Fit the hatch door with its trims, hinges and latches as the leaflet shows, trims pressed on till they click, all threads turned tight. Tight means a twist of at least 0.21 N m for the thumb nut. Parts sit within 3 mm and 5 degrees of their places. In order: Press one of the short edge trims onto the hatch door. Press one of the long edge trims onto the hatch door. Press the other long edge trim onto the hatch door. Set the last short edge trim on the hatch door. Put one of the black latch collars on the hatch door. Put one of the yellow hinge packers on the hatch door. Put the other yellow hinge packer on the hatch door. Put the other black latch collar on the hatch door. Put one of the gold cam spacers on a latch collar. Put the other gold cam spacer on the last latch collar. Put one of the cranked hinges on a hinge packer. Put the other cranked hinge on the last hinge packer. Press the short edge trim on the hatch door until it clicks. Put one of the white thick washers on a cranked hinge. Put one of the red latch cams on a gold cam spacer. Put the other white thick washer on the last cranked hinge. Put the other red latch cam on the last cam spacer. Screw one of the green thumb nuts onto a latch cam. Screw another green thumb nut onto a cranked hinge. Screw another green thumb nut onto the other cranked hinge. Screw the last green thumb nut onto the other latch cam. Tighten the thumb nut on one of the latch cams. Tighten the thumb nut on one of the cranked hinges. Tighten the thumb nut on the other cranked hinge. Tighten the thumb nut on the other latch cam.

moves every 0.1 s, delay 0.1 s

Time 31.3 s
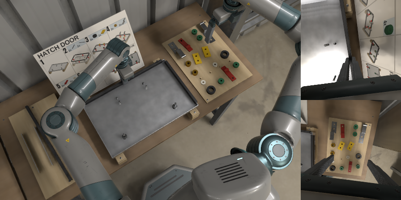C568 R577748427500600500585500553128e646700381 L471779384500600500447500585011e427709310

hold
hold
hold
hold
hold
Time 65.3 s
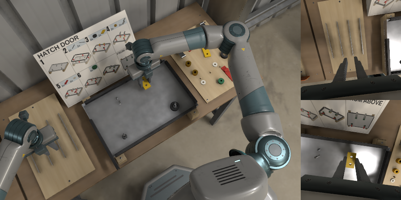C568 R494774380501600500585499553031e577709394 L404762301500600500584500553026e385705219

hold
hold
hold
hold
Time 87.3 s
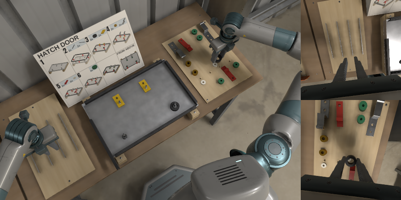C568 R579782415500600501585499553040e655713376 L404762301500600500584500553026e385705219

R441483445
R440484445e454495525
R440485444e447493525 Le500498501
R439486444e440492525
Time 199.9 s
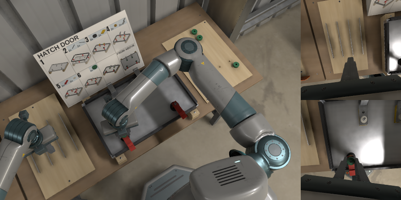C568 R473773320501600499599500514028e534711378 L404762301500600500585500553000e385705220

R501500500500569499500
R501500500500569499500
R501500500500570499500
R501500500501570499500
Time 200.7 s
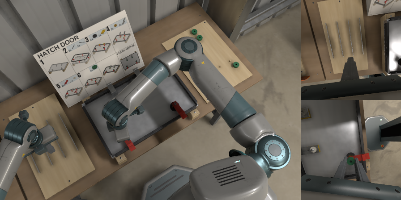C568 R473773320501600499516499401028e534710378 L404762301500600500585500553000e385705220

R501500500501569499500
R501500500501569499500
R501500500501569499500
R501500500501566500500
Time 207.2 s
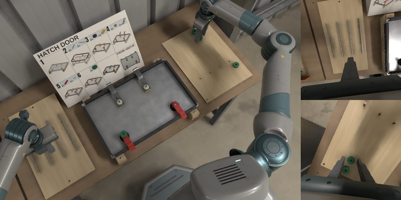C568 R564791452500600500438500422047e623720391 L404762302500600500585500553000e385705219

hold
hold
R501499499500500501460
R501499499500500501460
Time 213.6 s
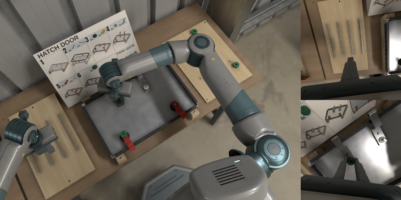C568 R466777359500600501596500474028e547715385 L404762301500600500585500553000e385705219

R501500499500570501500
R501500500500570501500
R501500500501570501500
R501500500501569501500e498502499
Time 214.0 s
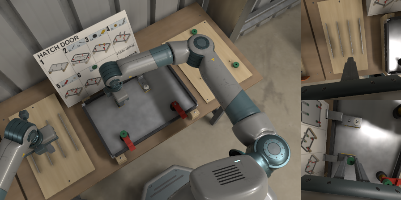C568 R466777358500600500545500411027e547716385 L404762301500600500585500553000e385705219

R501500500501569501500
R501500500501569501500
R501500500501569501500
R501500500501569501500
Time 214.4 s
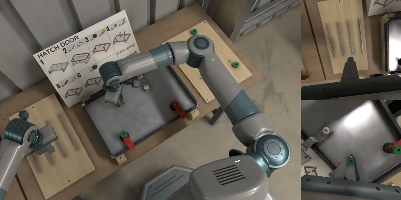C568 R466777358500600500455500411027e547717385 L404762301500600500585500553000e385705219

R501500500501569501500
R501500500501569501500
R501500500501565500500
R501500500500546500500
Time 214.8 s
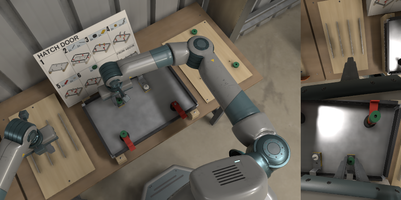C568 R466777358500600500404500473027e546718384 L404762301500600500585500553000e385705219

R501500500500524500500
hold
R501500500501502500500
hold
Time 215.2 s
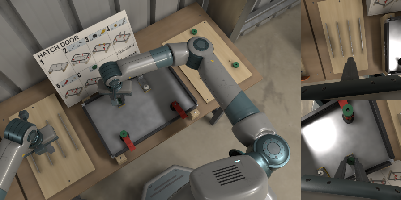C568 R466777358500600500400500503027e546719384 L404762301500600500585500553000e385705219

hold
R501500500500500500514
hold
hold
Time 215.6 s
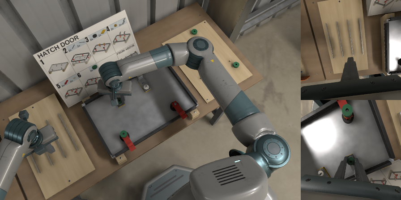C568 R466777358501600500400501504041e546719384 L404762301500600500585500553000e385705219

hold
hold
hold
R503484501500499501500
R507471506500497501500
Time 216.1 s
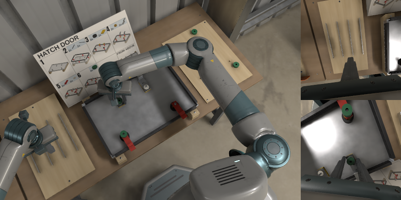C568 R466777359501600500400501504041e546718384 L404762301500600500585500553000e385705219

R521467522500490500500
R536475538500483500500
R548485552500477500500
R553491557500475500503
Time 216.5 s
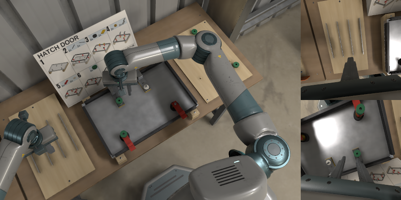C568 R476767369500600501401500487041e558713389 L404762301500600500585500553000e385705219

R554495558500474500500
R553497558500474499500
R553499558500474499500
R553501558500474500500
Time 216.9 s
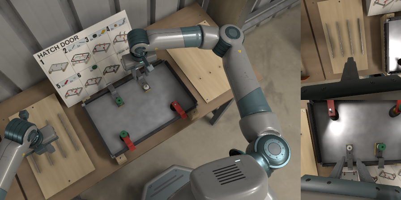C568 R494766390500600500410500457044e578713394 L404762301500600500585500553000e385705219

R554503559500474500500
R554503559500474500500
R554504559500474500500
R553504558501473500503
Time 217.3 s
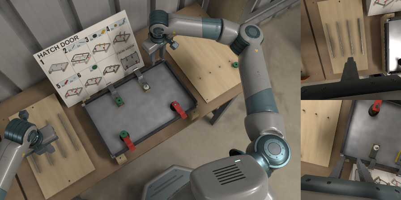C568 R512768411500600500427500431044e595713395 L404762301500600500585500553000e385705219

R553506558501473500500e535498498
R553507558501474500500
R553508558501474500500
R553510558500474500500
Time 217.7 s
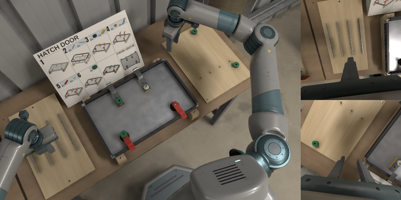C568 R528770428500600500449500414047e605713395 L404762301500600500585500553000e385705219

R553512558501474500500
R552515556501474500500
R548517552501476499500
R542520546501479499500
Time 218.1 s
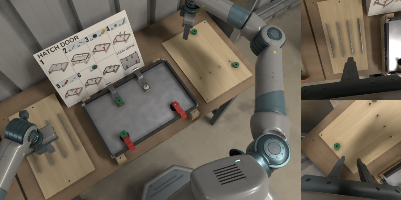C568 R547774449499600499478499402047e612714394 L404762302500600500585500553000e385705219

R532522535501484499500
R523523524501488500500
R512516513501493500500
hold
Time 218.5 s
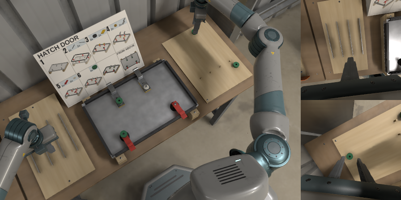C568 R558783461500600499497499400047e610717394 L404762302500600500585500553000e385705219

hold
R500500499
hold
hold
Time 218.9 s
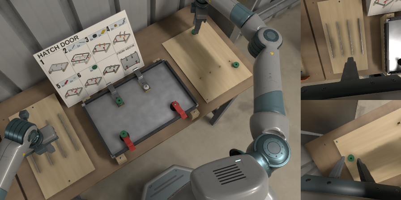C568 R558783462500600500498500400047e610717394 L404762301500600500585500553000e385705219

hold
R500499498
R499499498
hold
hold
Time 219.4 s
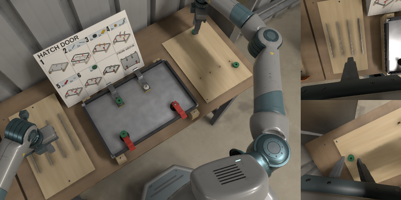C568 R558784461500600500498500400047e610717394 L404762302500600500585500553000e385705219

hold
R501507499
R501514499
R501519499
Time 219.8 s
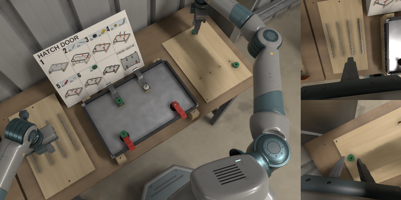C568 R558785461500600500498500400047e610718394 L404762301500600500585500553000e385705219

R500517499
R500514499
R501510499
R501505499
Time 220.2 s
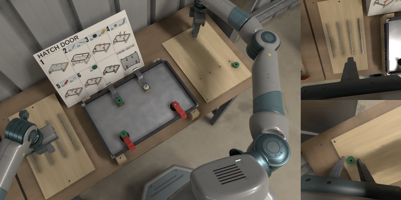C568 R558792461500600500498500400047e610721393 L404762302500600500585500553000e385705219

hold
hold
R500499499500500500460
R500499499500500500460
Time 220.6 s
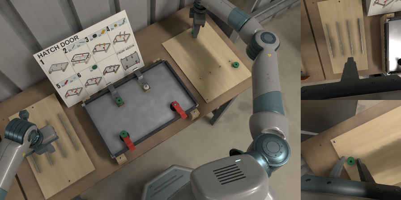C568 R558792461500600500498500400046e610721393 L404762302500600500585500553000e385705219

R500499499500500500468
hold
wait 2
R494487490500494500500
R487474480500486500500
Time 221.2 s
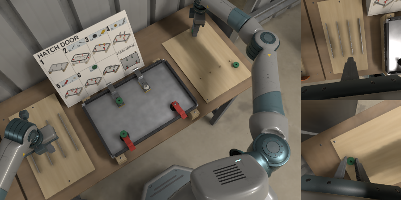C568 R558792461500600500498500400028e610721394 L404762302500600500585500553000e385705219

R475466464500474500500
R466466450500464500500
R458471440499457500500
R455475436499454500500
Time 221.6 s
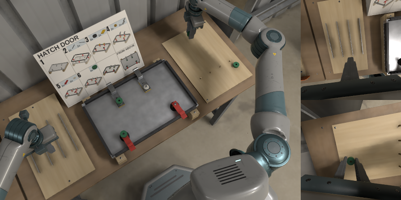C568 R546780446500600501537501407028e614717393 L404762301500600500585500553000e385705219

R453479433499453500500
R452482432499452500500e483493503
R452484432499452500500e476493504
R452486432498451500500e471495504
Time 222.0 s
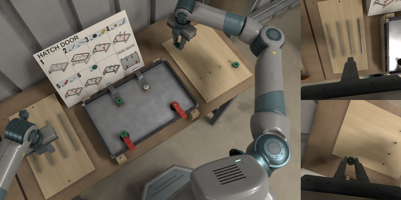C568 R530774424500600502581501442028e610714394 L404762302500600500585500553000e385705219

R452489432498451500500e466495504
R451491432499451500500e459496504
R452493432499451500500 Le500501503
R453495433499452500500
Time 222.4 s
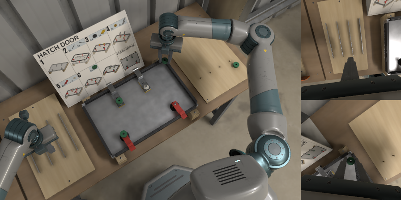C568 R513771400500600501600500497028e597712395 L404762301500600500585500553000e385706219

R457498438499456500500
R463503445499461500500
R472508459499470500500
R480510471500479500500
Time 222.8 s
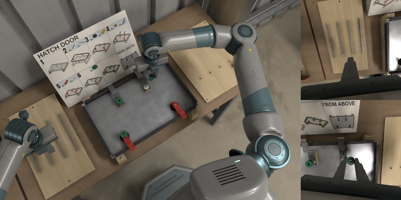C568 R499771381500600500590499544028e582712395 L404762301500600500585500553000e385705219

R490508484500488501500
R496504492500495501500
hold
hold
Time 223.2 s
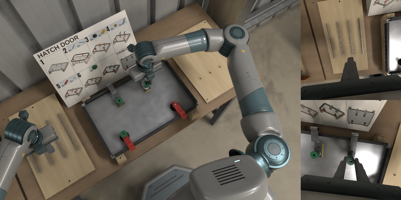C568 R496774377500600500585500553028e579714394 L404762301500600500585500553000e385705219

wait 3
R502499500
R503499501
hold
hold
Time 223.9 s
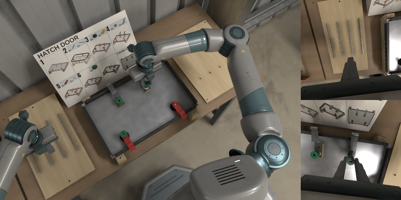C568 R496774377500600500585500553028e579714394 L404762301500600500585500553000e385705219

hold
R501500499
R501501499
R501505499
R501508499
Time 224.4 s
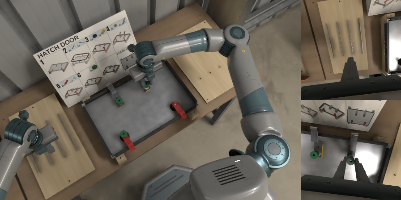C568 R496774377500600500585500553028e579714394 L404762301500600500585500553000e385705219

R501508499
R501506499
hold
hold
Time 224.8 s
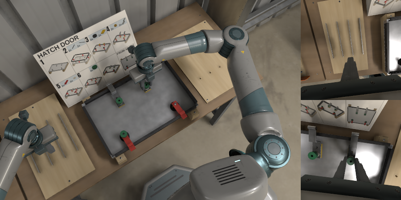C568 R496777377500600500585500553029e579716394 L404762301500600500585500553000e385705219

R501500500
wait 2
R501500500500523500500
R501500500500546500500
R501500500500563500500
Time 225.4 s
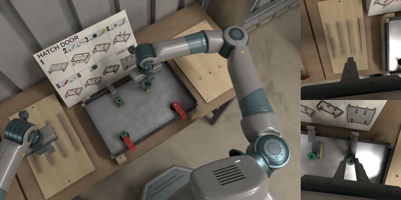C568 R496777377500600500591500541028e579716394 L404762301500600500585500553000e385705219

R501500500500567500500
R501500500500569500500
R501500500500569500500
R501500500500569500500
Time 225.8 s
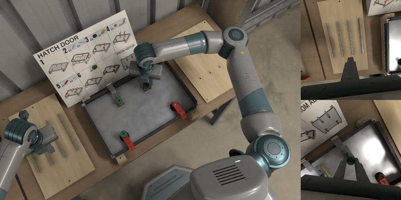C568 R496777377500600500596500473028e579717394 L404762301500600500585500553000e385705219

R501500500500569500500
R501500500500569500500
R501500500500569500500
R501500500500569500500
